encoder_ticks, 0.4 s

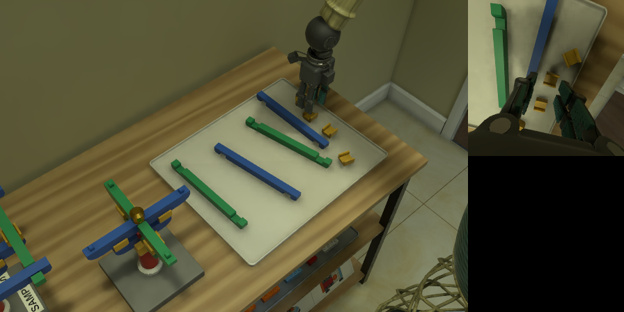R joints 137 39 0 120 -73 -28 68, 578 -419 93, 1 1 -100, -45 -89 -1, 42. Torso joints 704. Base. Camera 420 650 1147, 22 -59 -78, -94 -34 0
3606,2497,2044,3416,1223,1729,2819,42,704,0,0,2048

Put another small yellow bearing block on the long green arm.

3569,2492,2034,3403,1194,1762,2836,42,705,0,0,2048
